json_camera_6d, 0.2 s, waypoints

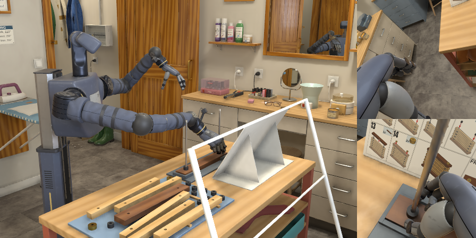R 196 156 1887, 25 77 58, 83 15 -54, 17, tips 15 24 124, 15 70 125, 6 43 70, -10 41 62, -21 40 55. L -33 -179 2223, 0 97 26, -99 -4 14, 96, tips 15 12 123, 21 -106 124, 4 -106 125, -13 -107 122, -28 -104 102. Base. Camera 687, 0 -97 -26
{"right": {"position": [0.196, 0.156, 1.887], "rotation": [0.504, -0.617, 0.605, 0.828, 0.146, -0.542], "gripper": 0.017, "thumb": [0.015, 0.024, 0.124], "index": [0.015, 0.070, 0.125], "middle": [0.006, 0.043, 0.070], "ring": [-0.010, 0.041, 0.062], "little": [-0.021, 0.040, 0.055]}, "left": {"position": [-0.033, -0.179, 2.223], "rotation": [-0.141, 0.258, -0.956, -0.990, -0.039, 0.136], "gripper": 0.096, "thumb": [0.015, 0.012, 0.123], "index": [0.021, -0.106, 0.124], "middle": [0.004, -0.106, 0.125], "ring": [-0.013, -0.107, 0.122], "little": [-0.028, -0.104, 0.102]}, "base": [0.000, 0.000, 0.000]}

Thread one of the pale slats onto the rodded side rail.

{"right": {"position": [0.184, 0.142, 1.866], "rotation": [0.504, -0.617, 0.605, 0.828, 0.146, -0.542], "gripper": 0.019, "thumb": [0.015, 0.024, 0.124], "index": [0.015, 0.070, 0.125], "middle": [0.006, 0.043, 0.074], "ring": [-0.010, 0.041, 0.063], "little": [-0.021, 0.039, 0.058]}, "left": {"position": [-0.033, -0.179, 2.223], "rotation": [-0.141, 0.258, -0.956, -0.990, -0.039, 0.136], "gripper": 0.096, "thumb": [0.015, 0.012, 0.123], "index": [0.021, -0.106, 0.124], "middle": [0.004, -0.106, 0.125], "ring": [-0.013, -0.107, 0.122], "little": [-0.028, -0.104, 0.102]}, "base": [0.000, 0.000, -0.001]}
